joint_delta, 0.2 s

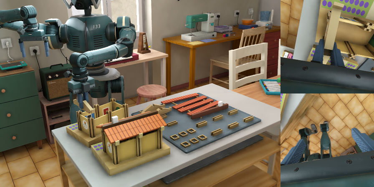R joints 129 57 -103 120 -62 98 -118, 350 -225 355, 0 0 -100, 0 -100 0, 110. L joints 85 4 -81 45 -99 92 -97, 602 53 178, 0 0 -100, -68 73 -1, 15. Torso joints 405. Base. Camera 1804 352 718, -93 -3 -38, -2 100 -4

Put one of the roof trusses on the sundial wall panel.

L486496494491495486499485
